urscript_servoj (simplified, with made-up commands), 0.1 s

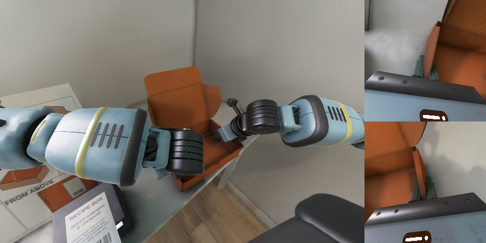R joints 111 70 -77 132 59 -72 54, 510 -279 23, 54 10 -84, 20 -98 1, 10. L joints 138 -1 -102 108 72 -90 123, 459 -54 20, 48 10 -87, 22 -98 0, 10. Torso joints 261. Base. Head -19 40. Camera 237 -28 390, 72 -25 -65, -33 -94 0
right: servoj([1.9398, 1.2220, -1.3524, 2.3074, 1.0277, -1.2589, 0.9360])
right: rq_move(233)
left: servoj([2.4040, -0.0144, -1.7856, 1.8802, 1.2636, -1.5654, 2.1381])
left: rq_move(233)
set_torso([0.261])
set_base([0.000, 0.000, 0.0000])
set_head([-0.3339, 0.7055])

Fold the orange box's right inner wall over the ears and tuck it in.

right: servoj([1.9589, 1.1543, -1.3924, 2.3455, 0.9758, -1.2898, 1.0236])
right: rq_move(236)
left: servoj([2.4159, 0.0497, -1.8105, 1.9944, 1.2460, -1.5702, 2.2055])
left: rq_move(235)
set_torso([0.262])
